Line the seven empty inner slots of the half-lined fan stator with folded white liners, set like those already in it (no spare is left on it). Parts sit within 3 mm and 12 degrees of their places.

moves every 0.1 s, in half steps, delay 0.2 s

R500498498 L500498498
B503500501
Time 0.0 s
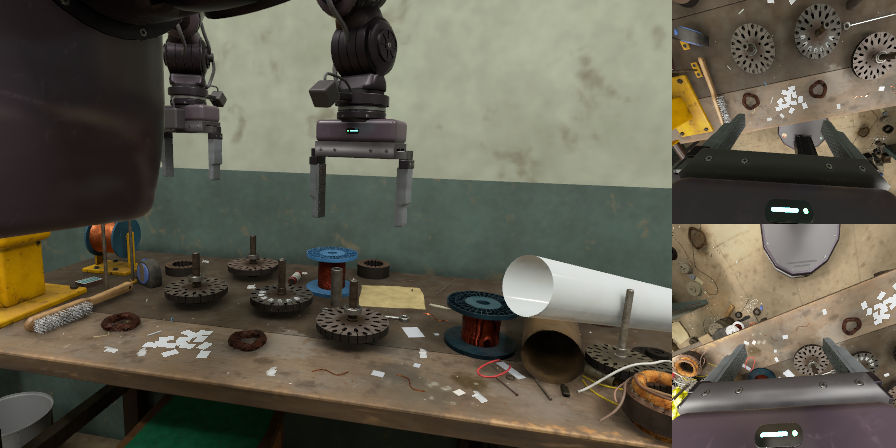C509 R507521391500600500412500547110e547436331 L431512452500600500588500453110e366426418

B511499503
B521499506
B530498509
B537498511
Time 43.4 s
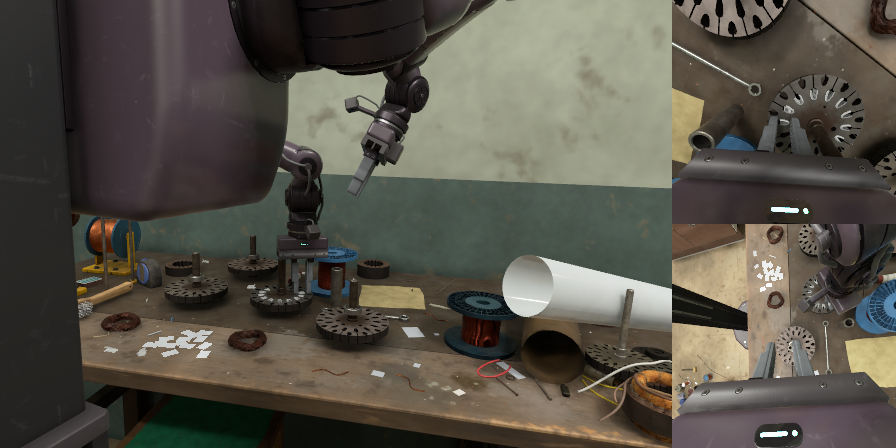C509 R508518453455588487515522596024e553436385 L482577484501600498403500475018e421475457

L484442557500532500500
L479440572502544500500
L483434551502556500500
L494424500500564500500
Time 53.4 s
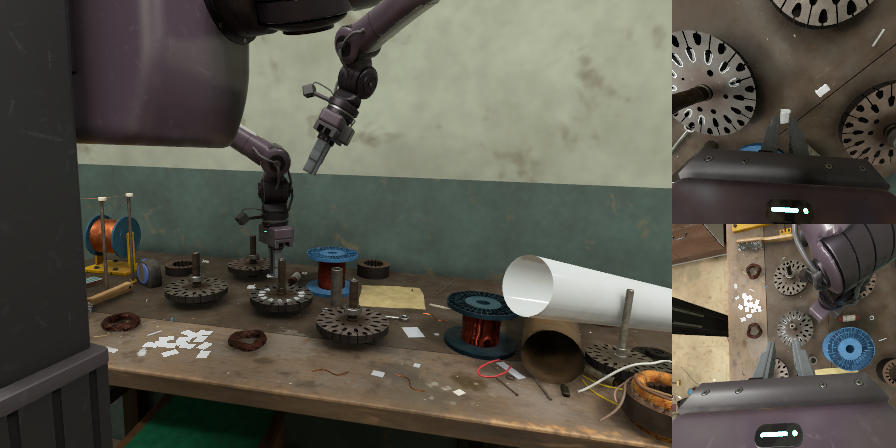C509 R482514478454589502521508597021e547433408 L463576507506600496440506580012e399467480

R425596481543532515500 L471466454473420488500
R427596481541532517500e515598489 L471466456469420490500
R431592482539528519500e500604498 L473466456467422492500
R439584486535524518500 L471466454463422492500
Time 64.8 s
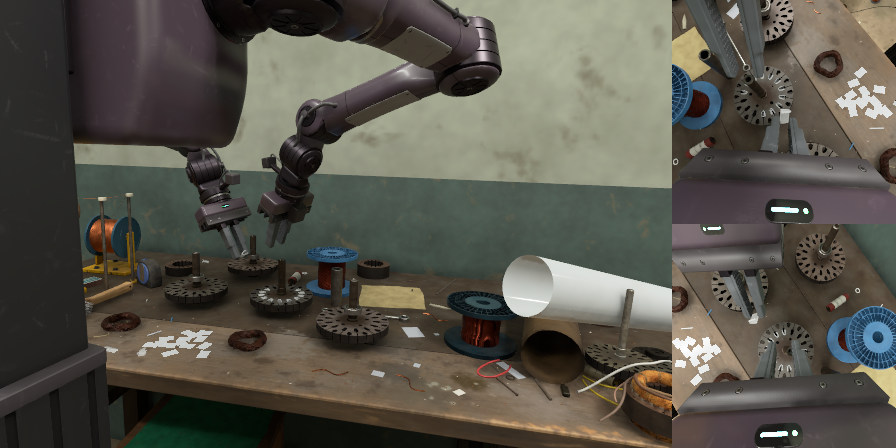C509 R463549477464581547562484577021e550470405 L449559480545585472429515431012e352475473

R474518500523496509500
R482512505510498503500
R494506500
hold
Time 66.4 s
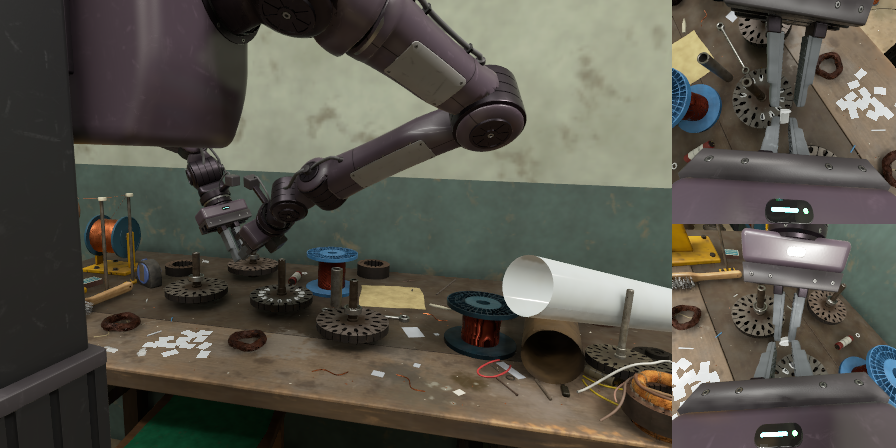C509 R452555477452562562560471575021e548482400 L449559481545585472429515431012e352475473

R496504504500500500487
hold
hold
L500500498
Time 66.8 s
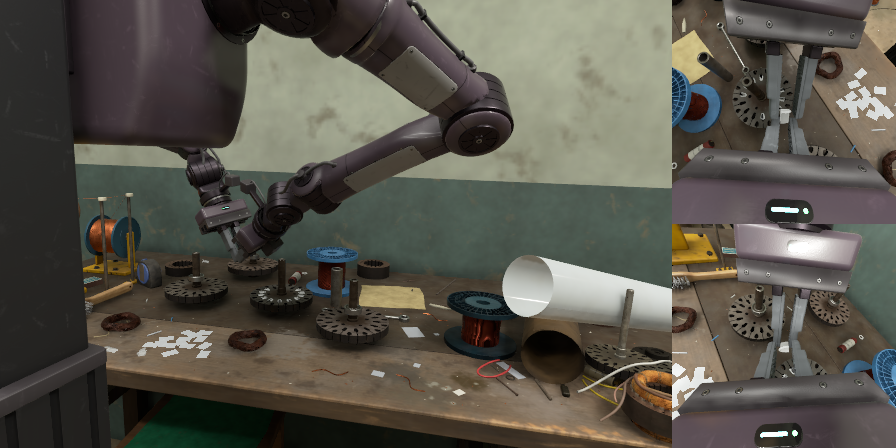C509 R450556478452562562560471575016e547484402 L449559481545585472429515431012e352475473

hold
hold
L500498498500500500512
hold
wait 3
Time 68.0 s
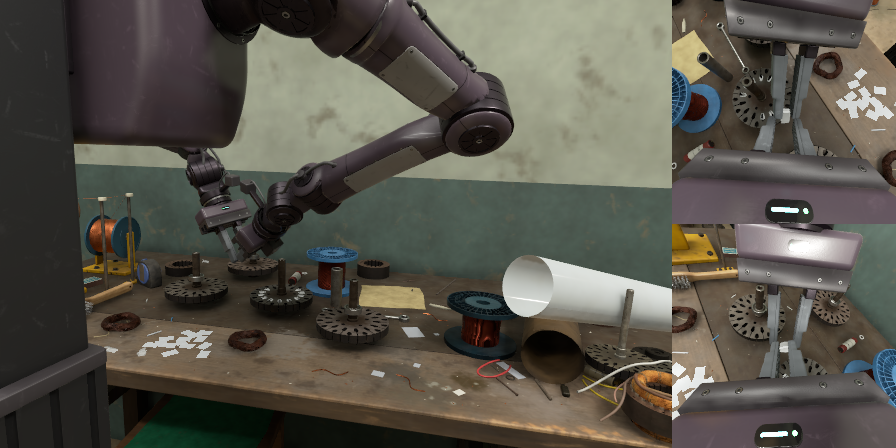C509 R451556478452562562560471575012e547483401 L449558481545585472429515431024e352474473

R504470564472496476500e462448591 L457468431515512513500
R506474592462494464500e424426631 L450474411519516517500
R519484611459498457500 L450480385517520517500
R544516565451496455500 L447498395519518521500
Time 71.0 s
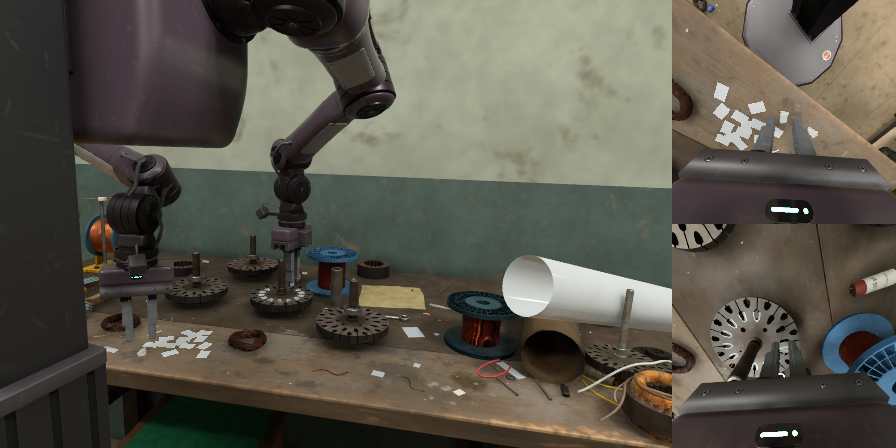C509 R475575491502600499541500591012e509470437 L416582425500600500406500466024e359490468

R502504496 L498522504
L500512498
hold
L500502498
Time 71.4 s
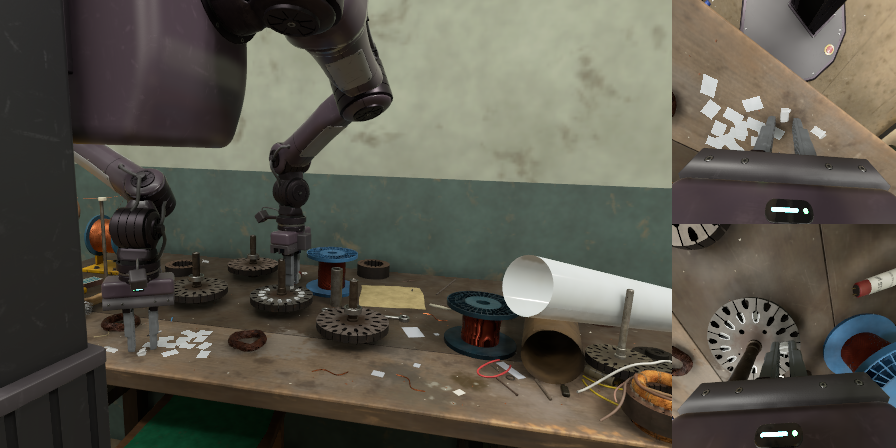C509 R476576491502600499541500591012e509471437 L416588428500600501405500468024e357490468

hold
R502500498
R502506498
R500512496
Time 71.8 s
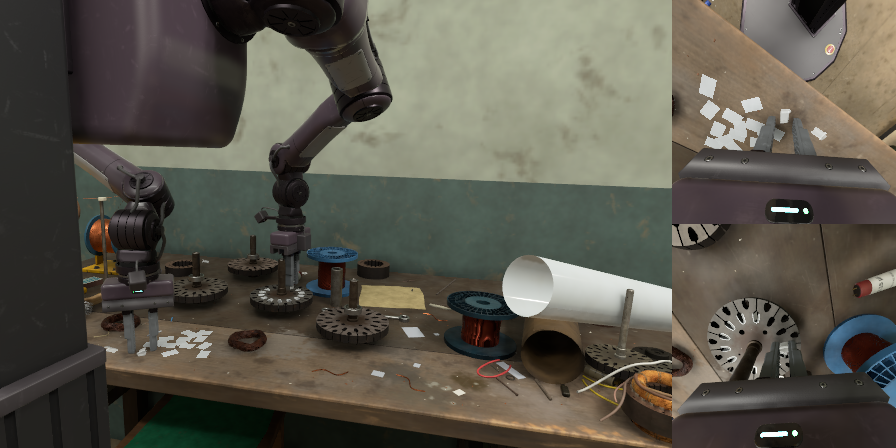C509 R476576491502600499541500591012e509471437 L416588428500600501405501468024e357490468

R500508496
R502504498
hold
R500498496500500500510 L500502498500500500486
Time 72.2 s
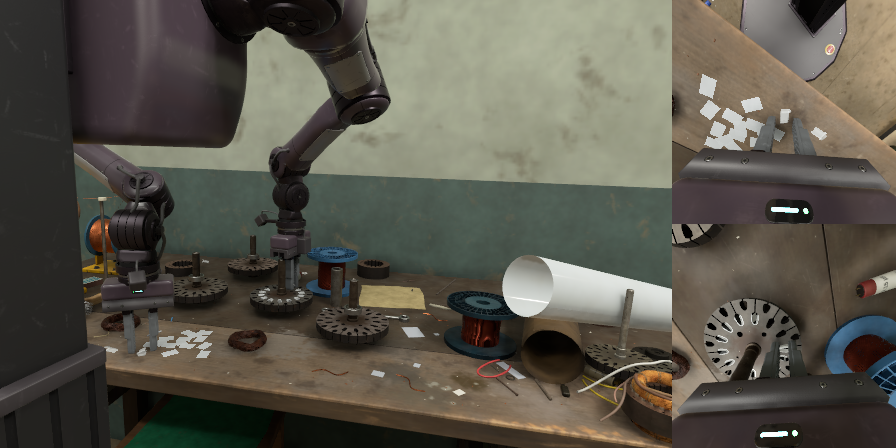C509 R476579491502600499541500591012e508472437 L416588428500600501405501468024e357490468

R500500496500500500506
hold
hold
hold
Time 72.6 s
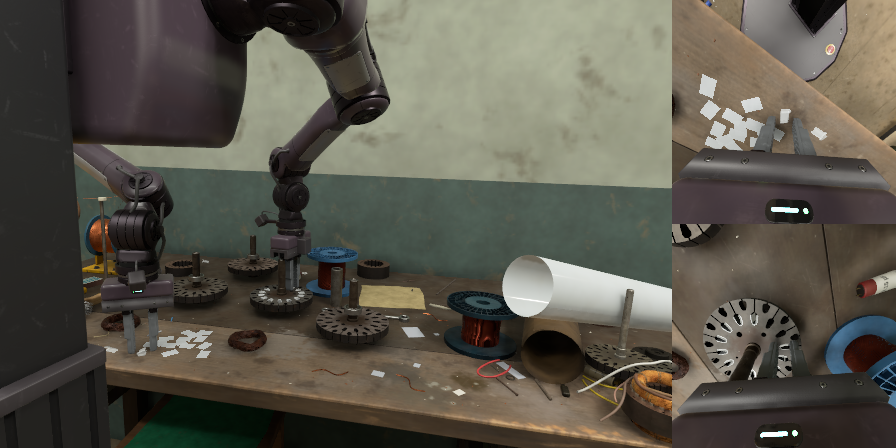C509 R476579491502600499541500591019e508472437 L416588428501600501405501468016e357490468

hold
R502500498500500500492 L500494496
L500480496498500502500
L500468498
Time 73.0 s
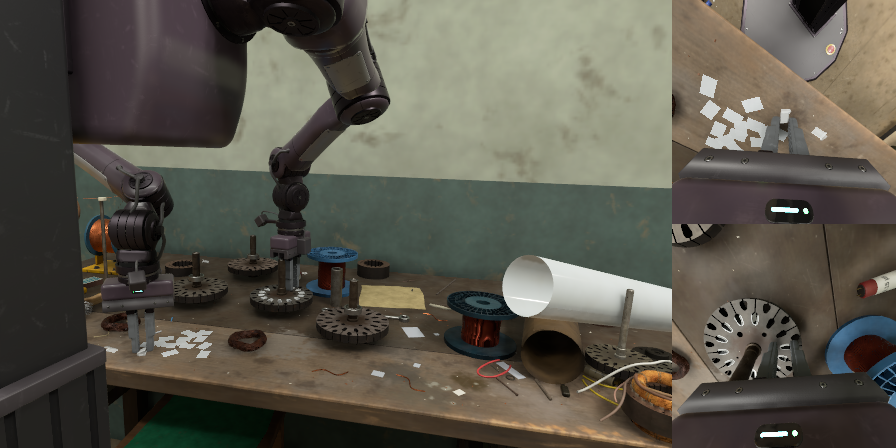C509 R476579491502600499541500591012e508472437 L416587427501600501405501468012e357490468

L502464498
L502472500
hold
hold
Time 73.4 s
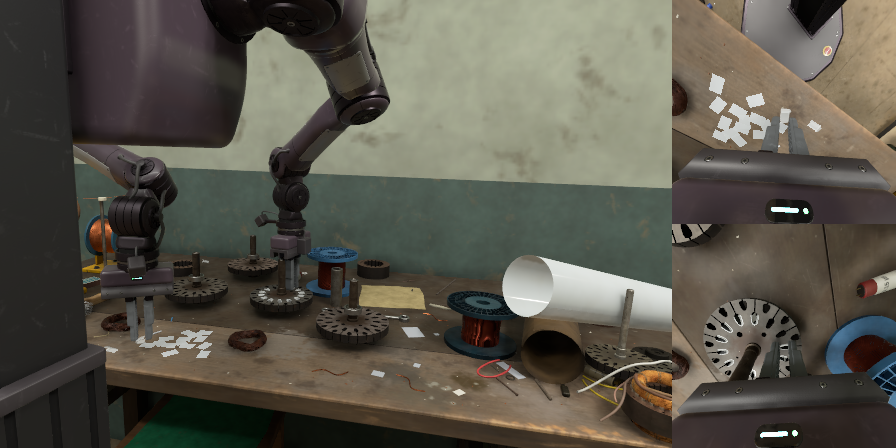C509 R476579491502600499541500591012e508472437 L416581428500600500405500468012e357489469

hold
hold
R502500498500500500506
hold
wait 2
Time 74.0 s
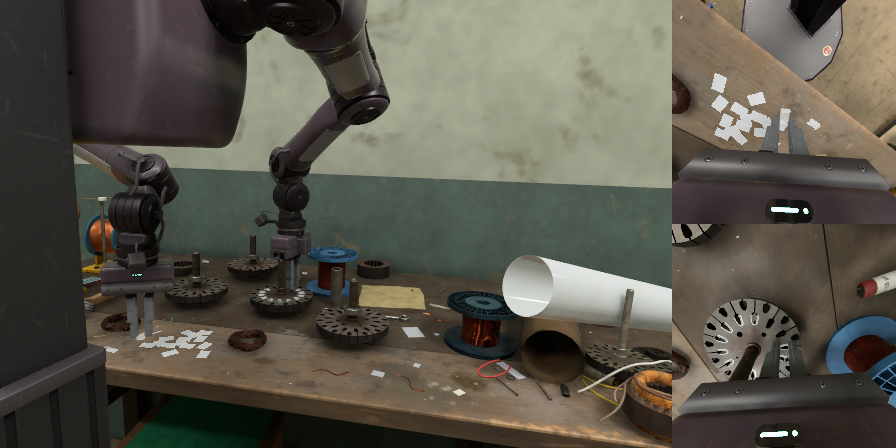C509 R476579491502600499541500591012e508472437 L415581428500600500405500468012e357488469

R502496498500500500504 L502496498
R502482500 L504484504500498498500e499486508
R494464504504502502500 L509470513498496496500
R465452510515502511500 L520456529495494492500
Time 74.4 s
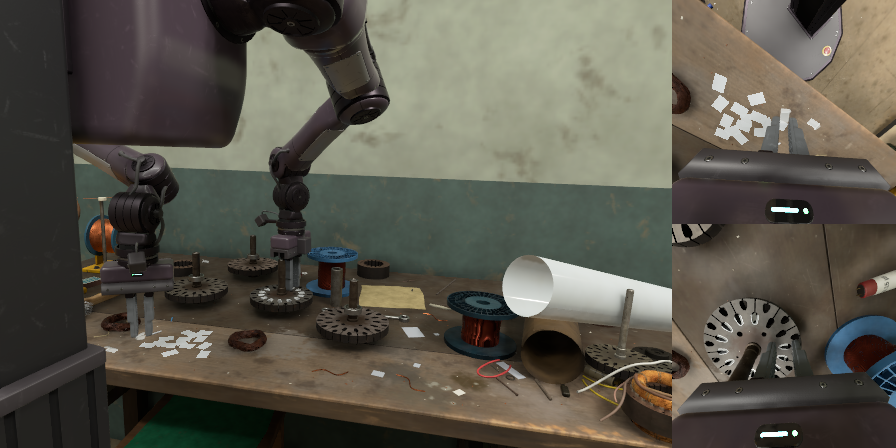C509 R476577491502600499541500591022e508471437 L416579428501600500406501467012e357487469

R435450514528504522500 L531444544491490489500
R413448512540506531500 L538432558489486485500
R408446500549506539500 L540428566489486485500
R434446470549506541500 L540436564489486485500
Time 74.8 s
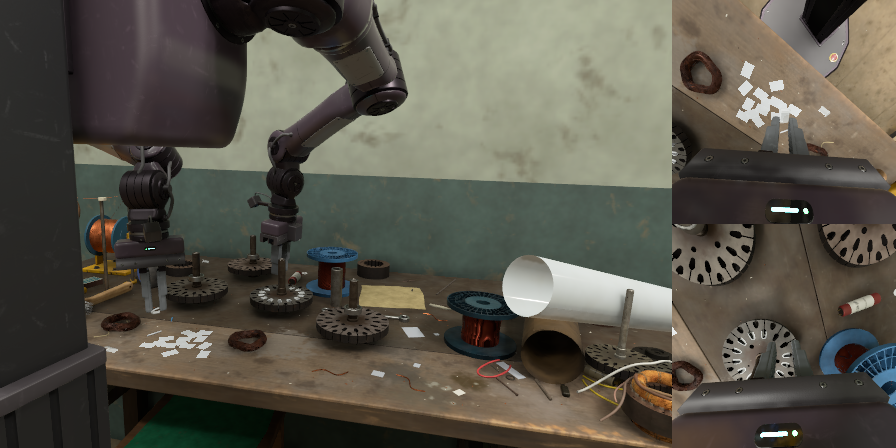C509 R463567494487598518545489589022e519468433 L422568438509599494409506460012e350478471

R468448442547506541500 L540446562487486485500
R491452420543504539500 L544456567485486483500
R508456409540504535500 L551464579483484481500e492478501
R509470427532504530500 L554480587481482481500e504488506
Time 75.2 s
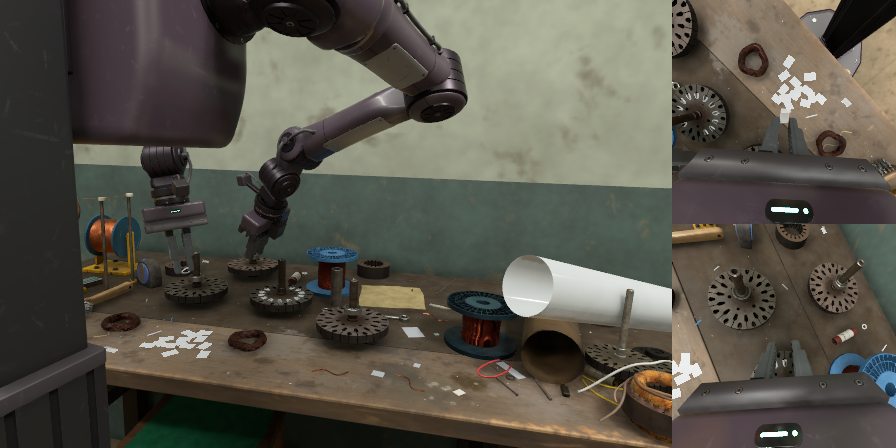C509 R453555484462578550554475580022e542473415 L431555453522596486414513450012e344471470

R501490460521502519500 L556498591481482481500e515502509
R495504486511500509500 L552512589479482481500
L547518581481484483500
L540520558485488487500
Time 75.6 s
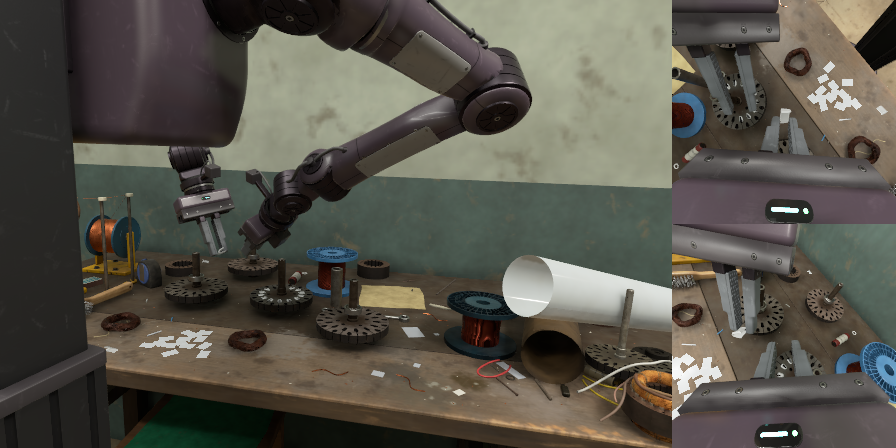C509 R454552474452562563560470574022e550477400 L442554472538589476424515437012e347470472

L530524524493494492500
L518518503498498496500
L506508496
hold
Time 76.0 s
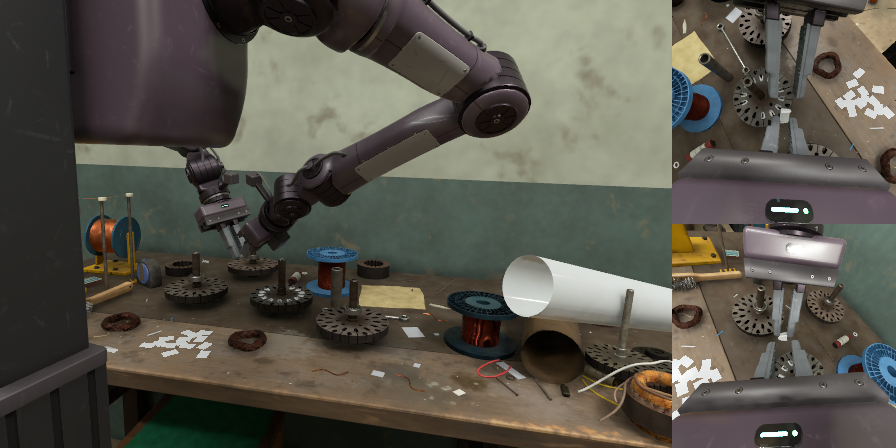C509 R454552474452562563560470575022e551477400 L449559481545584471429515431012e353474473

L498500498
R500500500
hold
hold
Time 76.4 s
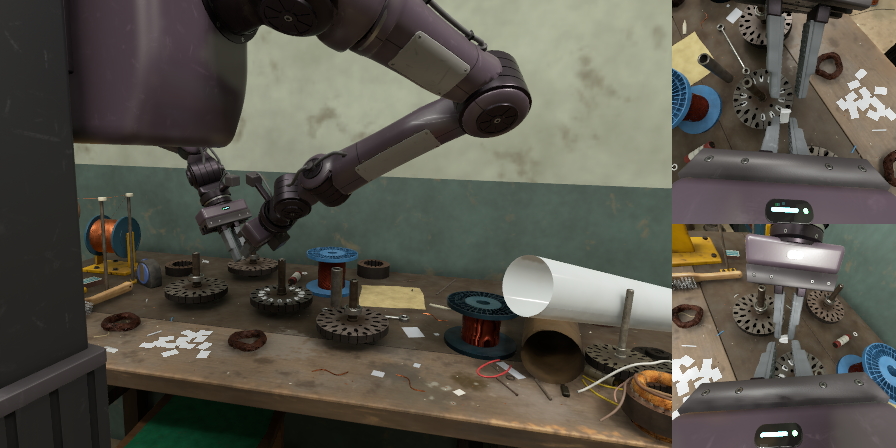C509 R454552474452562563560470575022e550477400 L449559481546584471429515431012e353475473

R500500498
hold
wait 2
R492506505502500500500
R487514511
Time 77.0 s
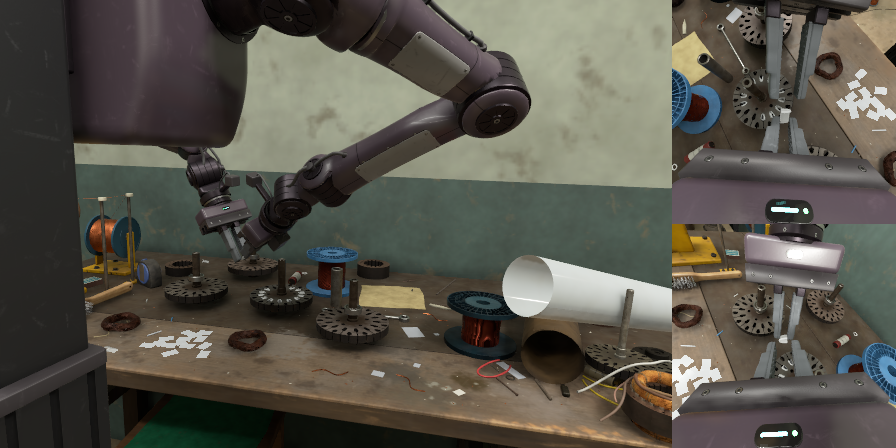C509 R454552474452562563560470575022e550477400 L449559481546584471429515431012e353475473

R485516513
R485516513500502500500
R491512511
R496504504500500500487
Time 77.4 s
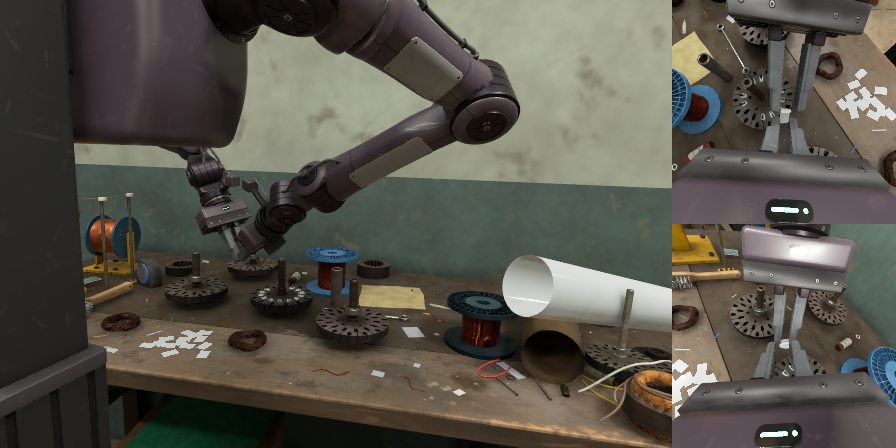C509 R451556477453561563560470574022e547480404 L449559481546584472429515431012e353475473

R500500500
hold
hold
hold
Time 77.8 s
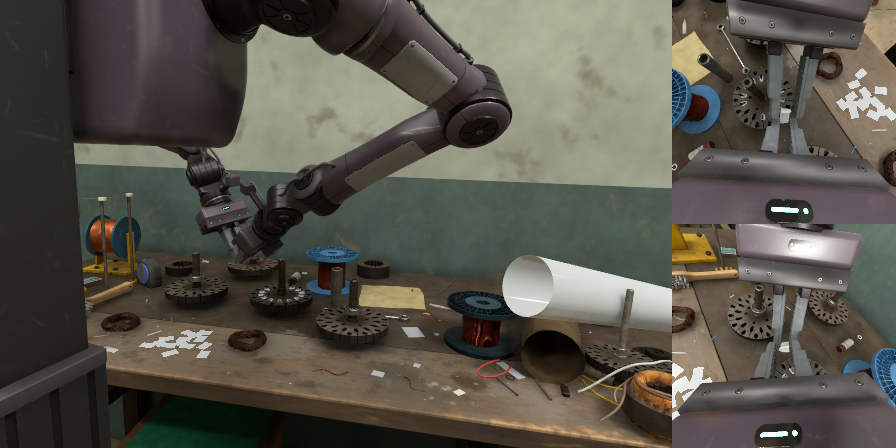C509 R450557478453561563560470574022e546481404 L449559481546584472429515431012e353475473

hold
L500498498500500500512
hold
hold
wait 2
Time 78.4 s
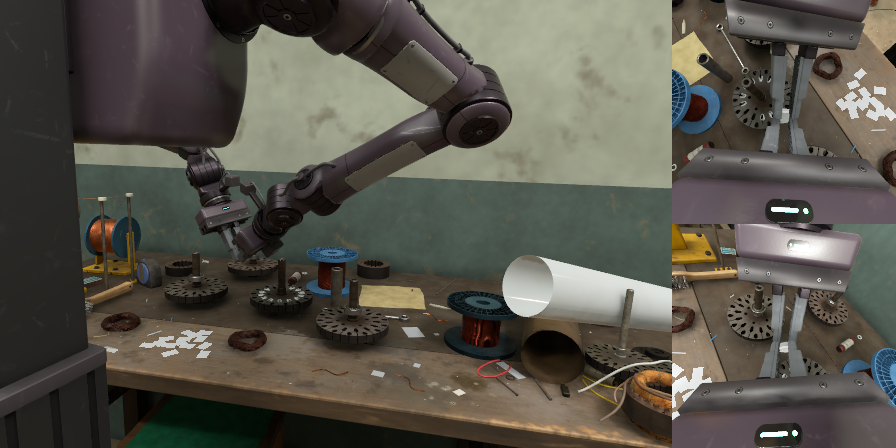C509 R450557478453561563560470574012e546481404 L449559480545584471429515431018e353475473

hold
L498496498502500500500
L488484499504502500500
L478476497508510499500
L462486474522534497500
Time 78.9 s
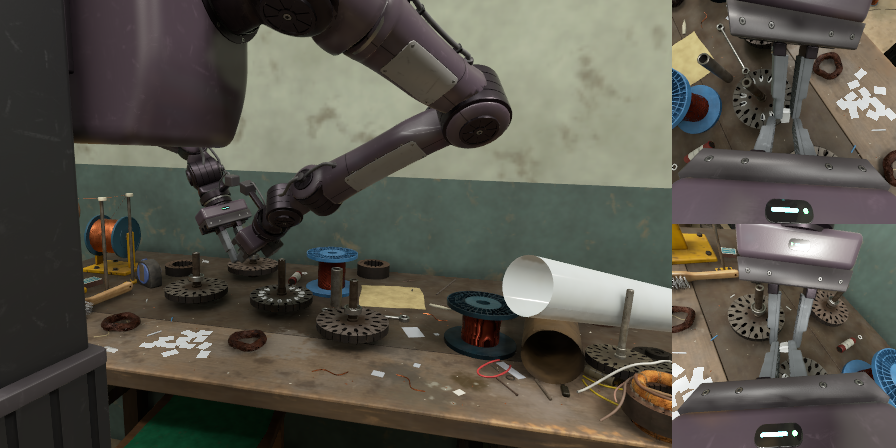C509 R450557478453561563560470574012e546481404 L449558481545585472429516432024e351474473

L449506449536558496500
L441518432542574495500
R500496496 L439522428544582497500
R505490492500498496500 L439524426542584499500e477486489
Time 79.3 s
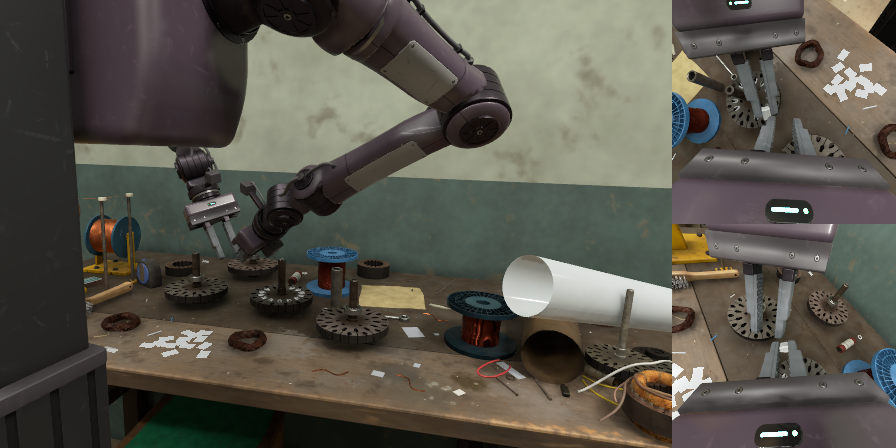C509 R450557478453561563560470574012e546481404 L440557474539589476412528461024e344470470

R506484494497492486500 L439526426540586499500e481488489
R484498529492476464500 L439526426536588502500
R462518567484462443500 L437524426532590504500
R467528580477450431500 L437526428530590506500
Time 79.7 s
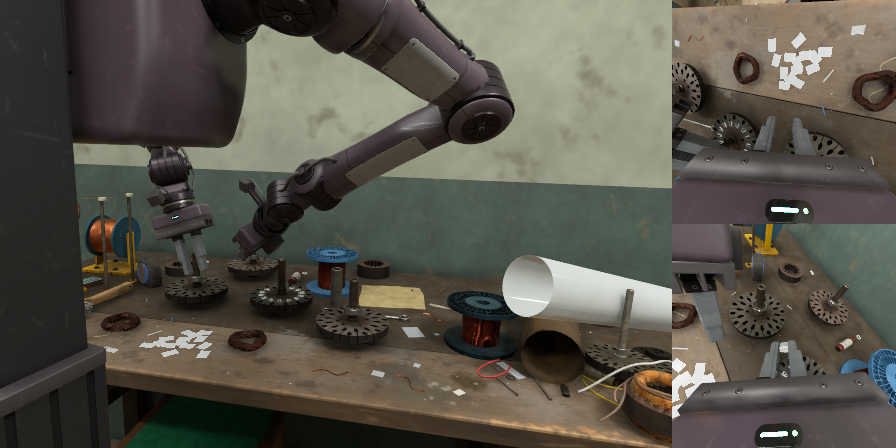C509 R451555478454566560554467578012e544476410 L426563457526595484410530531024e339468467

R492530569471442430500 L435526428526590506500
R538530536466436434500 L437524424523592509500e506510500
R579530507462434442500 L441524422521592511500
R594530490463442456500 L447524427519588513500
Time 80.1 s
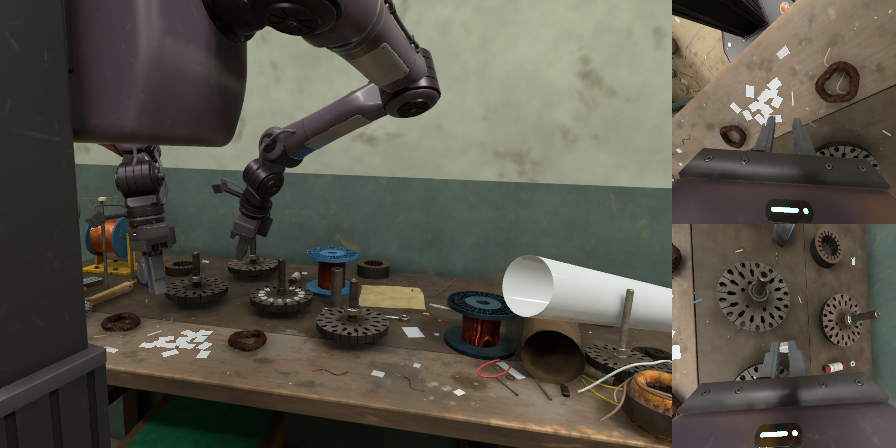C509 R446562494476592531500468595012e517465435 L412569442513599491451514586024e337470465

R585532484468454468500 L454526435515578513500
R555538482481472483500 L469532460509550509500
R523536484494490494500 L485536483502522504500
R507524488 L496524494500506502500
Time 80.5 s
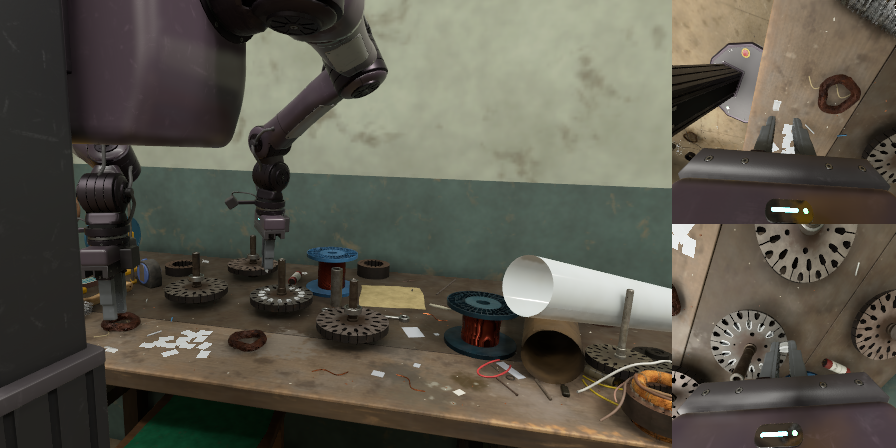C509 R464569493499600501457498590012e503462440 L401575427502600499510500600024e341476466

hold
L502500498500500500500
R502498496500500500500
L500498498
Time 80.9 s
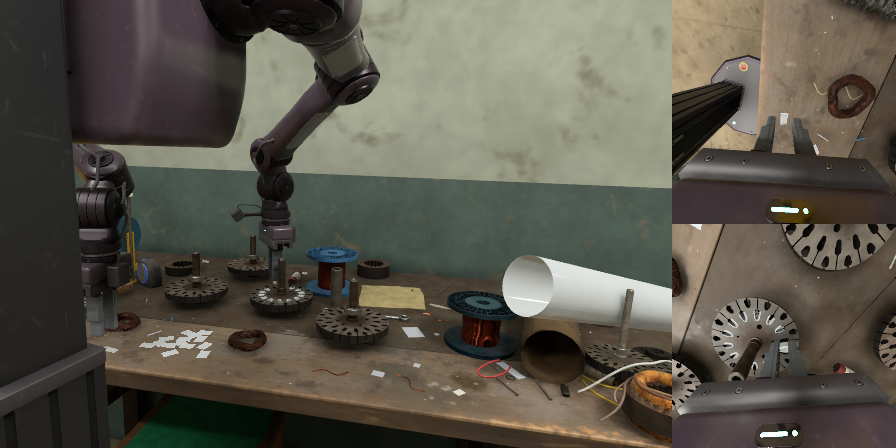C509 R466573491500600500455500589012e503464440 L400579426500600500515500599024e342477466

hold
hold
R500506498 L512510497
R498514496 L520522497
